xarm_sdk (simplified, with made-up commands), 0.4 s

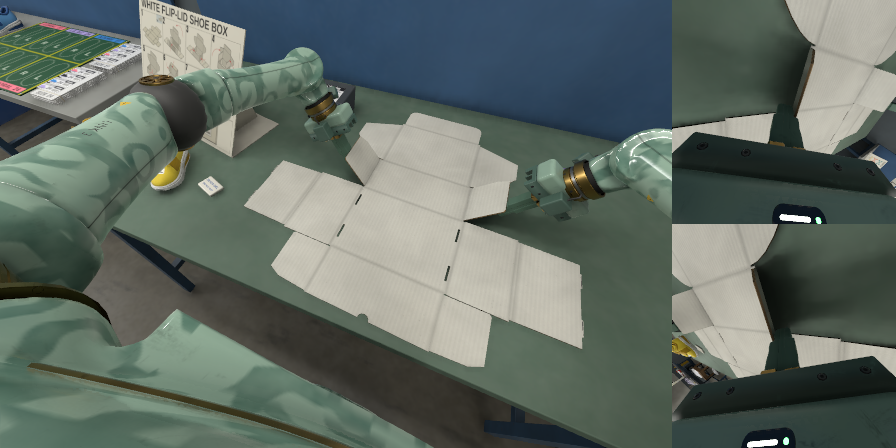R 625 -146 56, 1 53 -85, -1 -85 -53, 0. L 637 219 55, -1 -53 -85, -2 -85 53, 0. Base. Head 25 55. Camera 156 30 503, 52 24 -82, 42 -91 0
right.set_servo_cartesian([625.3, -146.5, 56.0, -148.1, 0.0, -0.6])
right.set_gripper_position(0)
left.set_servo_cartesian([637.1, 218.6, 55.0, 148.3, -0.5, -1.4])
left.set_gripper_position(0)
base.move(0.0, 0.0, 0.0)
head.move(25.0, 55.0)

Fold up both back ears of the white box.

right.set_servo_cartesian([626.1, -79.2, 68.5, -159.9, 0.1, -0.6])
left.set_servo_cartesian([634.7, 152.3, 67.5, 159.9, -0.5, -1.0])
base.move(-0.1, 0.0, 0.0)
